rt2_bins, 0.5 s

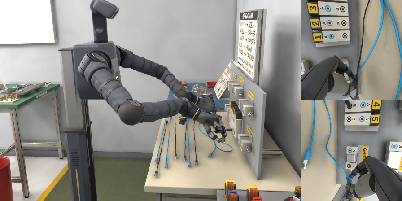R 621 -273 110, 39 -67 -63, 89 46 5, 1, tips 13 36 124, 16 59 125, 7 45 65, -10 42 58, -22 41 52. L 627 214 70, 39 67 -63, -88 46 -5, 0, tips 14 -36 125, 16 -58 127, 7 -44 65, -10 -42 58, -22 -41 53. Base. Camera 473 -1475 604, -12 96 -26, 99 11 -3

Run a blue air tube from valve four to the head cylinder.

0 136 189 159 126 132 202 255 128 129 128 128 128 128 128 127 129 128 128 129 129 127 129 133 124 137 129 131 56 254 128 128 128 128 129 128 128 128 128 128 128 128 128 128 128 128 128 128
